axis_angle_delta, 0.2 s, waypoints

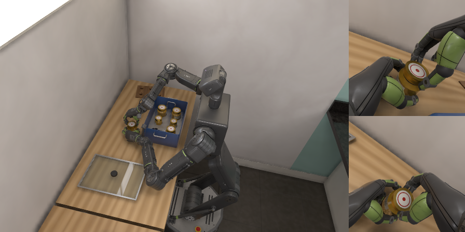R 515 -76 93, -1 0 -100, 100 -6 -1, 50, tips 13 13 124, 24 79 125, 6 77 125, -10 43 56, -22 42 51. L 512 -73 42, 19 -88 -44, -98 -21 0, 61, tips 17 -10 124, 24 -85 125, 6 -86 125, -10 -43 56, -22 -42 51. Base. Camera 87 1122 1348, 9 -73 -68, -97 -20 9

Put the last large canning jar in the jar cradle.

right position: 0.2 0.2 -0.2; rotation: -0.02 -0.02 -1.00 26.8; gripper: 3.6; thumb: 0.8 3.3 -0.8; index: -0.2 -1.6 -0.3; middle: 0.0 -1.3 -0.4; ring: 0.0 0.0 0.0; little: 0.0 0.0 0.0
left position: 0.0 -0.1 -0.1; rotation: 0.06 1.00 -0.02 0.5; gripper: 4.7; thumb: 0.1 -3.1 -0.6; index: -0.1 1.7 -0.2; middle: 0.0 1.6 -0.3; ring: 0.0 0.0 0.0; little: 0.0 0.0 0.0
base: 0.0 0.0 0.0
